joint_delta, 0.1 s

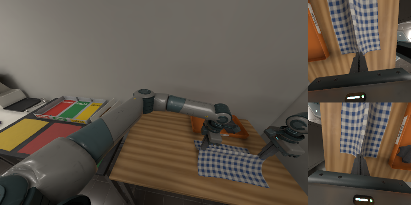R joints 94 61 -106 99 -90 77 -61, 592 -422 918, 0 0 -100, 99 16 0, 2. L joints 83 0 -92 89 -98 88 8, 543 -129 917, 1 0 -100, -99 -16 -1, 2. Torso joints 731. Base. Camera 139 25 1472, 76 27 -59, 34 -94 0

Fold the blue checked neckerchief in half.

R538455514483534541518498 L540543522512543521467498 B500500500
